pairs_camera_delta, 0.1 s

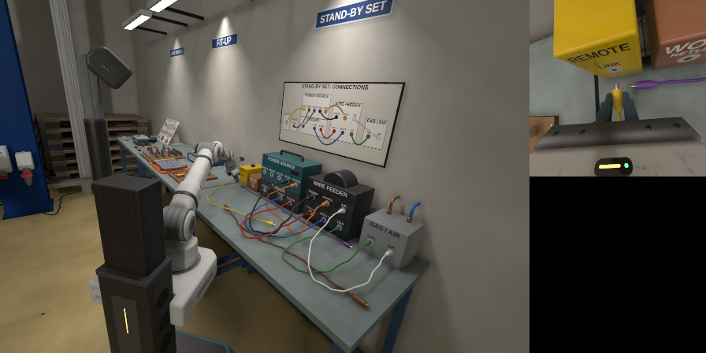R -199 19 1694, 17 66 73, 59 53 -61, 18. Base. Camera 616, 7 -95 -31

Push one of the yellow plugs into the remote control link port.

position x=+2 y=-1 z=+2 rotation rx=+0.3 ry=+0.1 rz=-0.4 grip=-17 | base forward=+0 left=+0 turn_left=+0.0
